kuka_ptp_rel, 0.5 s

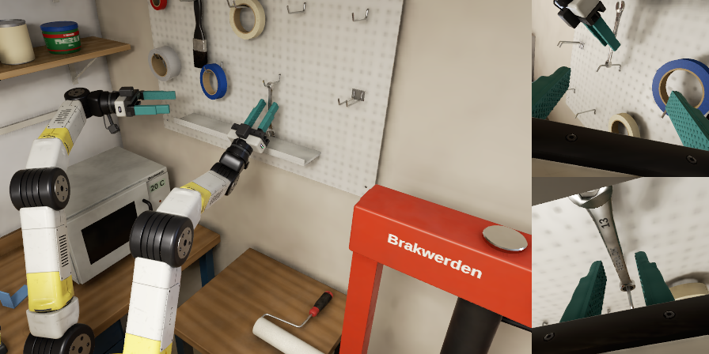R joints -38 26 -18 84 -159 55 154, 787 36 657, 82 0 57, 0 100 0, 35. L joints 22 14 -17 62 87 90 -81, 625 285 664, 63 -78 0, 78 63 0, 110. Camera -159 -658 1100, 69 51 -51, 60 -80 0

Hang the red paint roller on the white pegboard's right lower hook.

R: PTP_REL {A1 -0.49, A2 -1.13, A3 0.15, A4 1.90, A5 -0.02, A6 0.92, A7 -0.32}
